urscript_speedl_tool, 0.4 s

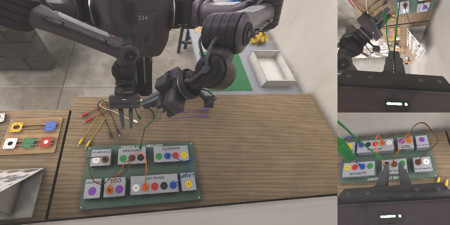R -110 631 295, 6 70 -71, -100 0 -8, 20. L -25 408 260, -69 72 7, -16 -6 -98, 2. Base. Camera 1722, 8 87 49, 100 -9 0

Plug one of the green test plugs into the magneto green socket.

speedl(in_tool([-0.032, -0.126, 0.031, 0.00, 0.00, 0.00]), a=5) # right
rq_move(207) # right
speedl(in_tool([-0.033, 0.047, 0.035, -0.01, -0.05, -0.17]), a=5) # left
rq_move(255) # left
set_base([0.000, 0.000, 0.000])
